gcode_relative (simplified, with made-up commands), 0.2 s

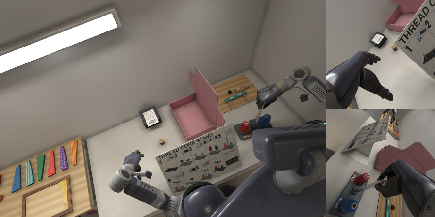R 380 -317 236, 7 5 -100, 21 98 6, 0, tips 16 37 124, 16 57 125, 7 45 63, -11 43 56, -22 42 51. L 400 380 218, 0 0 -100, -90 43 0, 96, tips 15 12 123, 21 -106 124, 4 -106 125, -13 -107 122, -28 -104 102. Base. Camera 16 249 1151, 56 -10 -82, -41 -89 -18

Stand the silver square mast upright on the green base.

T1 G91 G1 X0.3 Y0.1 Z-3.0
